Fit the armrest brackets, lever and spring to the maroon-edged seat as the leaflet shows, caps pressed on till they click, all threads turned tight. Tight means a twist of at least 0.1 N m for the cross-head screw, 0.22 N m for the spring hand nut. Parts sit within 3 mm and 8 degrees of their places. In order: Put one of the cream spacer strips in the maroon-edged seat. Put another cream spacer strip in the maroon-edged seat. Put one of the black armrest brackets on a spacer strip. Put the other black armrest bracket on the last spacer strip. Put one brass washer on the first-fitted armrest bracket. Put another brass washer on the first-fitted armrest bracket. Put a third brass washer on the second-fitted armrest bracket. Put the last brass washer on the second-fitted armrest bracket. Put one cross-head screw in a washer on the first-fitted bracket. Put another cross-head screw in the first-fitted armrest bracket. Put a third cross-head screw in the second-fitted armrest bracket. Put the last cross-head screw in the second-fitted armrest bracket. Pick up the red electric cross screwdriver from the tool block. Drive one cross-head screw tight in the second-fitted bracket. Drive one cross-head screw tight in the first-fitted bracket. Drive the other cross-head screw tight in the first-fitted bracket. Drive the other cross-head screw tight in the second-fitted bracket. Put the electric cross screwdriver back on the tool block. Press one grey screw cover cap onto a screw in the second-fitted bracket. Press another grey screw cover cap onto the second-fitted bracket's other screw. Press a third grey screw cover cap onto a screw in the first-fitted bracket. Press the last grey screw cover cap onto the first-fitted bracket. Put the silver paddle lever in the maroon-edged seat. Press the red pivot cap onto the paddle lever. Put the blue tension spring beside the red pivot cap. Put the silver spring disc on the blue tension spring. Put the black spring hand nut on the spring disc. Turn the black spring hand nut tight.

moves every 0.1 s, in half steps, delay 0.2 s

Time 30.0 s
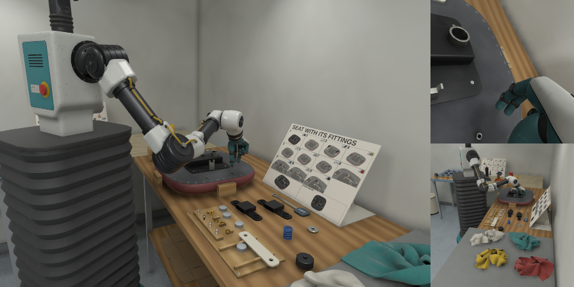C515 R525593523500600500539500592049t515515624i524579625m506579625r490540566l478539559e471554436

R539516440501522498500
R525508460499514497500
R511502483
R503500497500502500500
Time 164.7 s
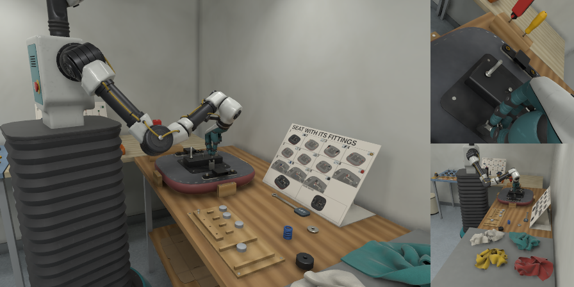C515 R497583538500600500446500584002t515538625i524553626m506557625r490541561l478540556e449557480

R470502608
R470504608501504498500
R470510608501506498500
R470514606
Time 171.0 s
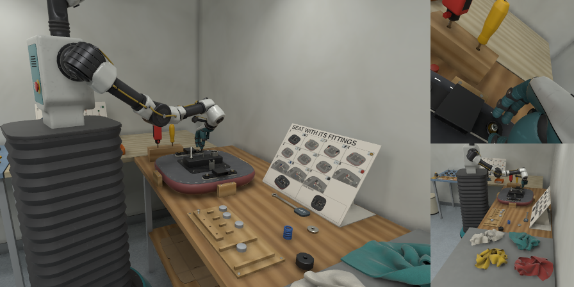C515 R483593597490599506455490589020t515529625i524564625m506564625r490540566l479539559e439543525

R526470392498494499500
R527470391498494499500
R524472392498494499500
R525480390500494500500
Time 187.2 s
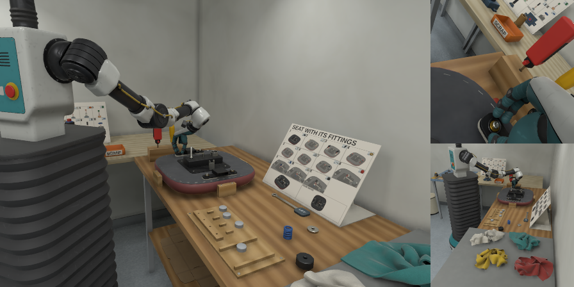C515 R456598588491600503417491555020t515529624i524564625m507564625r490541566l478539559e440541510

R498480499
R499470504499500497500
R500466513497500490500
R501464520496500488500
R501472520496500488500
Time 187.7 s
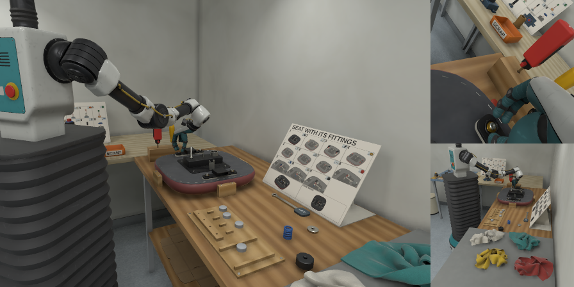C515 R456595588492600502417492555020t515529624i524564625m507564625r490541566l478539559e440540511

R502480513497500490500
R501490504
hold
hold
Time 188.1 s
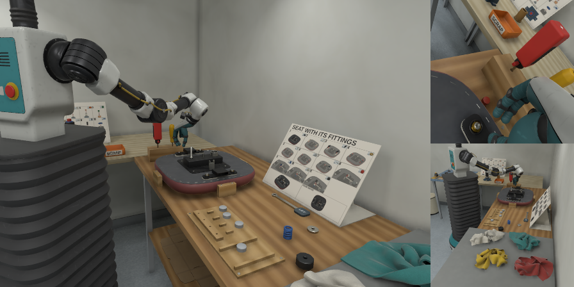C515 R457590592500600500416500555020t515529624i524564625m507564625r490541566l478539559e438536515

hold
R511500500
R527504501
R538504501
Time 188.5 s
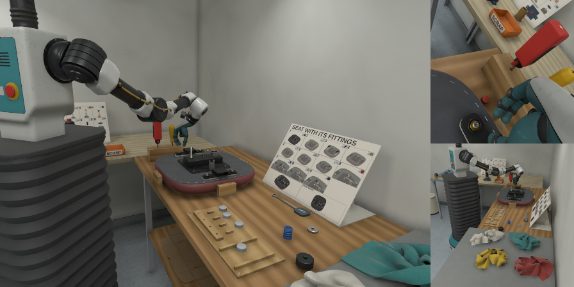C515 R458590592500600500416500555020t515529624i524564625m507564625r490541566l478539559e439535515

R530502498e523408530
R515498495e516420525
Re507454511
hold
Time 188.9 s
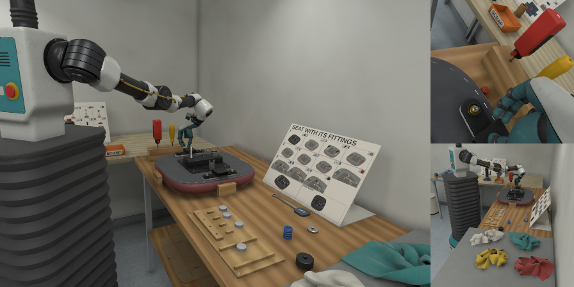C515 R465592592500600500416500555020t515529624i524564625m507564625r490541566l478539559e443518521

R495494496
hold
hold
hold
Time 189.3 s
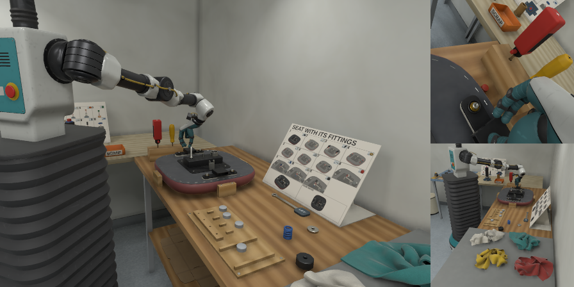C515 R465592592500600500416500555020t515529624i524564625m507564625r490541566l478539559e443517521

hold
hold
R497496497501502498500
R500496500501506498500e501510498
R503494503501508498500e500530489
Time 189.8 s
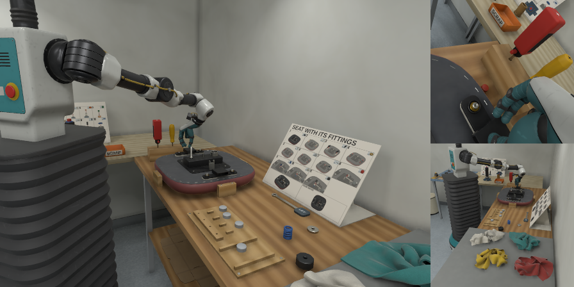C515 R465592592500600500417500555020t515529624i524564625m507564625r490541566l478539559e444516522

R504498501498512499500e499544485
R508498503498516499500
R506498502498518499500
R506492502501520498500
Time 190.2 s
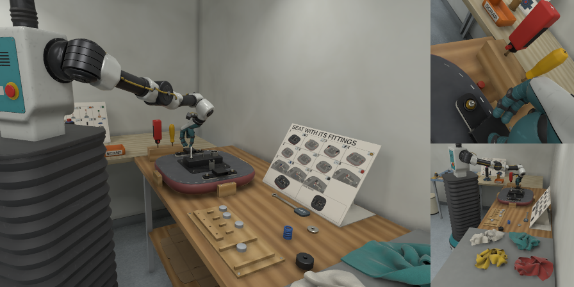C515 R466592594501600499421501562020t515529624i524564625m507564625r490541566l478539559e443522520

R503494497501520498500
R501490496501520498500
R499488496500520500500
R496488492502520501500
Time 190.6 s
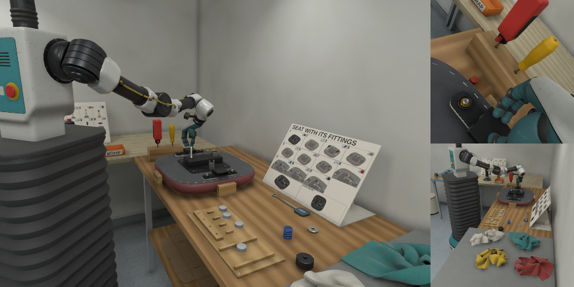C515 R468592594502600499431502572020t515529624i524564625m507564625r490541566l478539559e442533514

R497488490502520501500
R495488490502516501500
R495488492501514503500
R492490493501510503500
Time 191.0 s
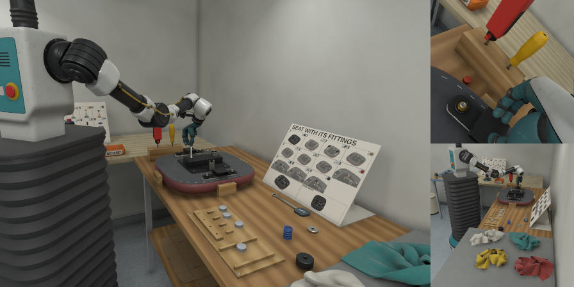C515 R468590593501600500441501581020t515529624i524564625m507564625r490541566l478539559e441542509

R494492494500506500500
hold
hold
R496496499500500500500
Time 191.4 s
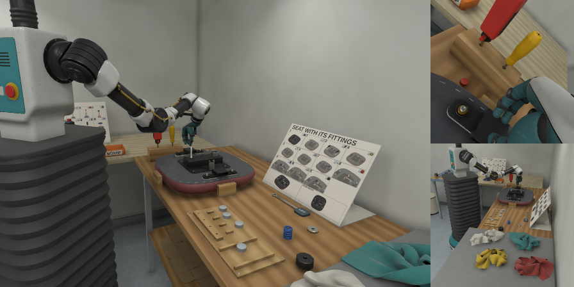C515 R467589592500600500445500584020t515529624i524564625m507564625r490541566l478539559e440545507

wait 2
R499510497
R499522497
R497528497
R496520499
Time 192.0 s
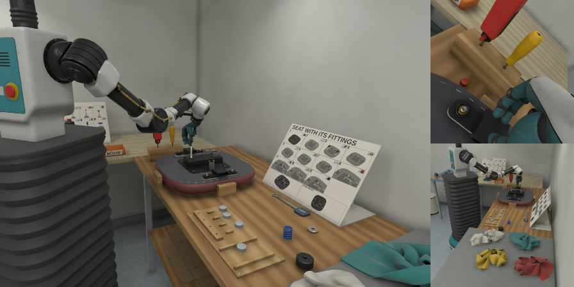C515 R467590592500600500445500584020t515529624i524564625m507564625r490541566l478539559e440545507

R496510499
R498500499
hold
hold
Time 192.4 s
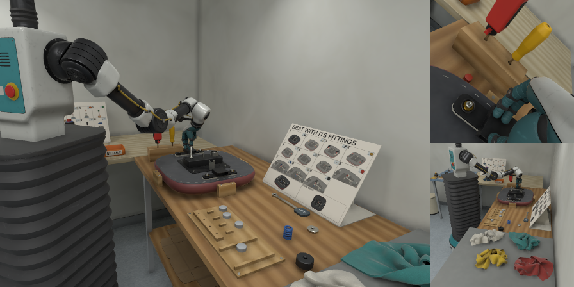C515 R467595592500600500445500584020t515529624i524564625m507564625r490541566l478539559e440545506

hold
R498500499
R498502499
R497504497
R497504497
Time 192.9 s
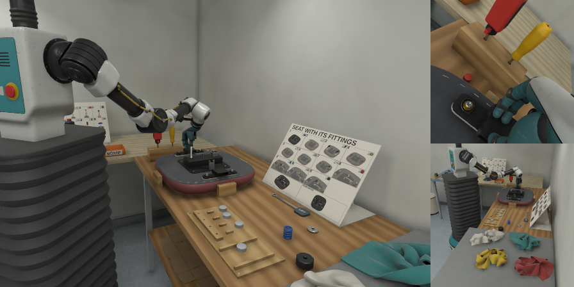C515 R467595592500600500445500584020t515529624i524564625m507564625r490541566l478539559e440545507

hold
R498504499
Ri500501501
R496504501t499500500
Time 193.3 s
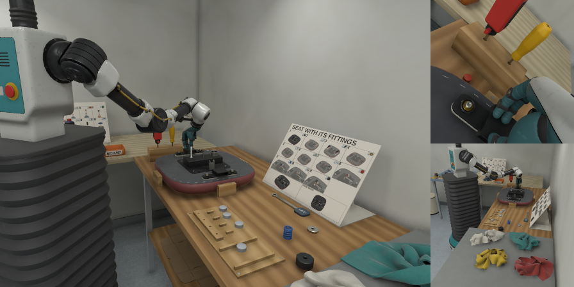C515 R467595592500600500445500584020t515529625i524564625m507564625r490541566l478539559e440545507

hold
R497504501
R497504501i500503501
hold
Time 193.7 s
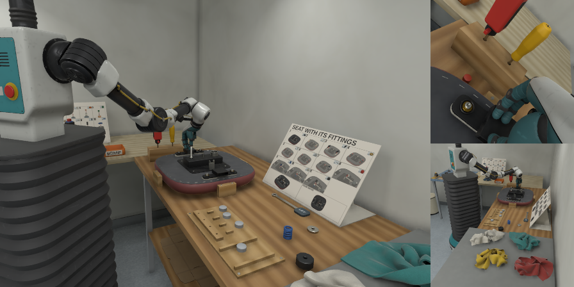C515 R467595592500600500445500584020t515528625i524562625m507564625r490541566l478539559e440544507

R496504501i500504501
Rt499502499
R496504501
Ri501505501
hold
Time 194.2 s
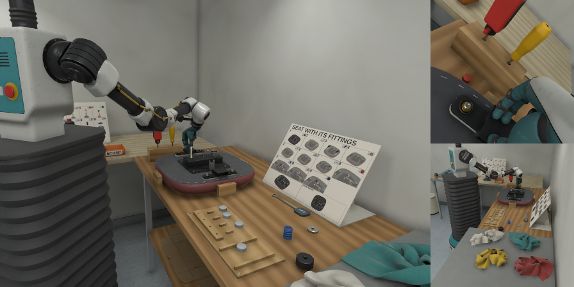C515 R467595592500600500445500584020t515528624i523562625m507564625r490541566l478539559e440544508

Rt500503500
Ri501506501
hold
Rt499500500i500501500
R496496499t500499500
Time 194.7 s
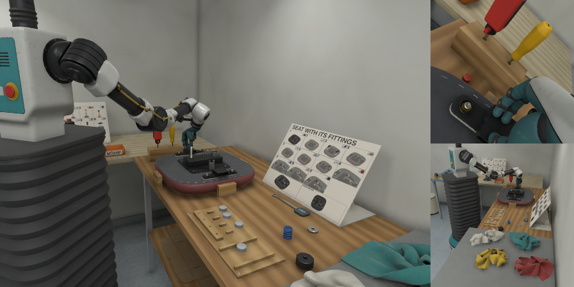C515 R467595593500600500445500584020t515531624i524566626m507564625r490541566l478539559e439544508

R496490499
R496484499i499500500
R496480499i500498500
R497480497
R499486497
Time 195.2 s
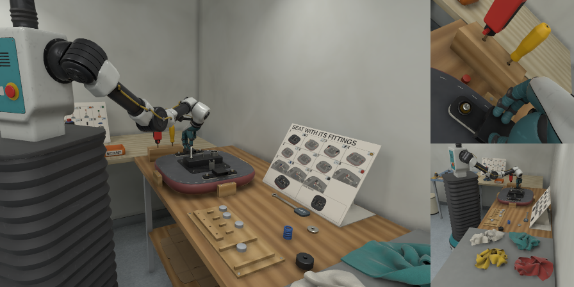C515 R467594593500600500445500584021t515530624i524566626m507564625r490541566l478539559e439544508

R499492497
hold
hold
hold
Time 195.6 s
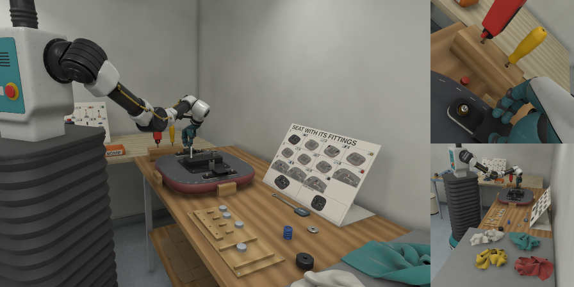C515 R467592593500600500445500584020t515530624i524564626m507564625r490541566l478539559e439544508

Rt500498500i500502500
Rt500490502i500512502m500507501r499500503l500499501
Rt500476502i499527502m499519503r499501525l501497515
Rt500469500i498531500m498533501r497526551l499510538
Rt500470497i497527496m498533499r497559549l494542546
Rt500480496m498522497r499558527l492562527
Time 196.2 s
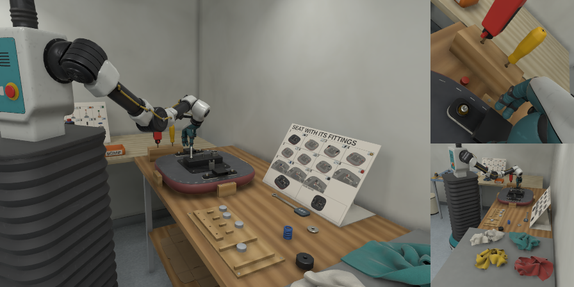C515 R467592593500600500445500584065t515507626i523591628m506584628r489543596l480537579e439544508

Rt500490498r500539504l495549504
Rr500516498l499526493
Rl500510495
hold
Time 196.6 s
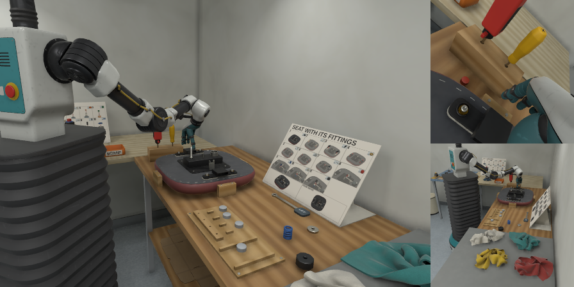C515 R467592593500600500445500584096t515488623i521601626m504606625r487604622l472600605e439544508

hold
R490484505500502500500t500511502i500497500m500494500r500494500l500497502
R479470512t500517502i500491500m500488500r500488500l500492504
R460444522502504501500m500488500r500488500
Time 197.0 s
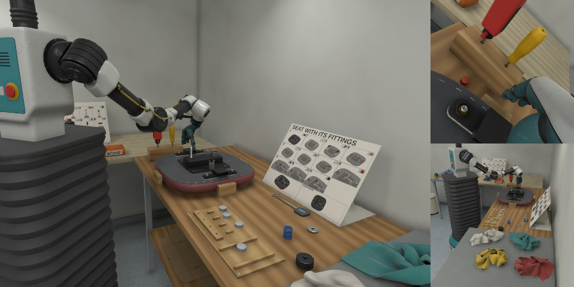C515 R466591593500600500446500584096t515490624i521600626m504605625r487605622l472603603e439544508

R447428530500506500500t500505499i500494498m500489500r500489500l501493503
R440414536500508500500t500502499i500500499m500495500r500495500l501494503
R437412539500508500500m500499500r500497500
R435416538500508500500t500506500i500497500m500499500
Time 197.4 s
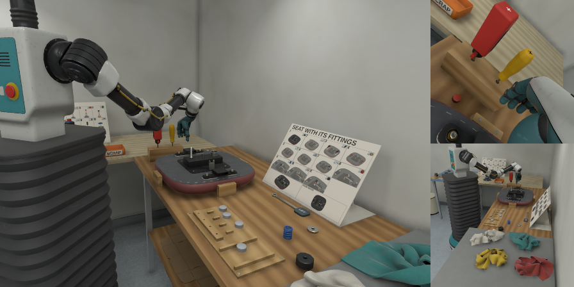C515 R457578599500600500449500586072t515504624i521591625m504590625r487590622l472594607e433543512

R431420543500508500500t500501500m500498500r500499500
R424428547500510500500t500504500i500498500
R418438551500510500500t500498500i500499500
R415448552500510500500
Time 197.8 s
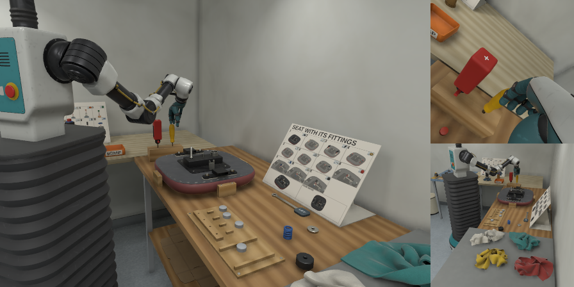C515 R444563608500600500455500589067t515507624i521589625m504589625r487589622l473591609e424536520

R420454550501510498500
R438466537501508498500
R458476523
R480488510502502501500
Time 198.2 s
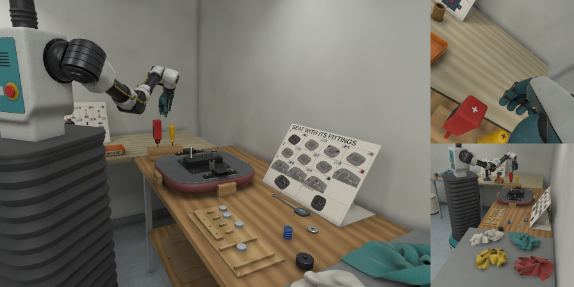C515 R428554618500600500461500592068t515505624i521588625m504589625r487589622l473591609e414527526

hold
R496496499
R496496499
hold
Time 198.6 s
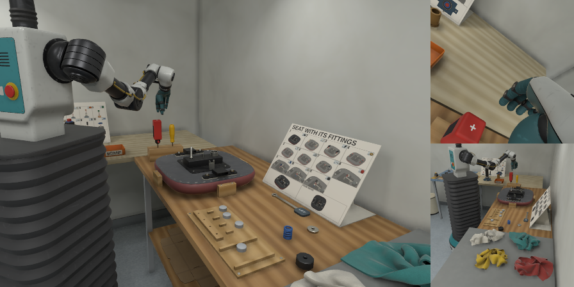C515 R426553620500600501462499592068t515505624i521588625m504589625r487589622l473591609e413526527

hold
R491510495
R484524490
R475542487498498499500
R471552485
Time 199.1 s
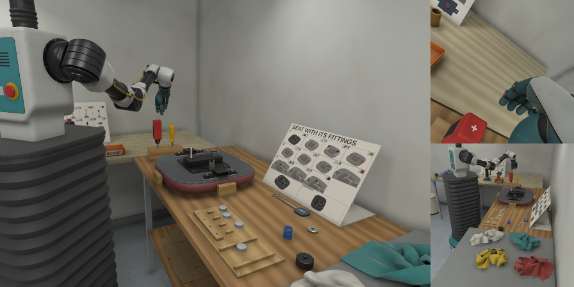C515 R425555619499600500461499592068t515505624i521588625m504589625r487589622l473591609e412528526

R477558487
R486554491
R493548495
R497546497
